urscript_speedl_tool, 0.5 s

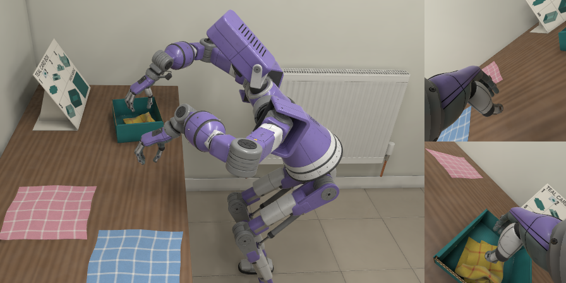R -253 928 1700, 0 100 0, -91 0 -41, 54, tips 15 13 124, 21 82 125, 4 82 125, -12 82 121. L -170 919 1311, -14 99 -2, 99 14 9, 27, tips 15 -26 124, 21 -68 125, 4 -68 126, -13 -68 121. Base. Camera 1051, 3 54 84, 100 -6 0

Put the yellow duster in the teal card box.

speedl(in_tool([0.027, -0.013, 0.086, 0.00, -0.01, -0.35]), a=5) # right
rq_move(124) # right
set_thumb([0.000, 0.003, 0.000]) # right
set_index([0.002, -0.005, 0.000]) # right
set_middle([0.000, -0.004, 0.000]) # right
set_ring([0.000, 0.000, 0.000]) # right
speedl(in_tool([0.000, 0.000, 0.000, 0.00, 0.00, 0.00]), a=5) # left
rq_move(185) # left
set_thumb([0.000, 0.000, 0.000]) # left
set_index([0.000, 0.000, 0.000]) # left
set_middle([0.000, 0.000, 0.000]) # left
set_ring([0.000, 0.000, 0.000]) # left
set_base([0.000, 0.000, 0.000])
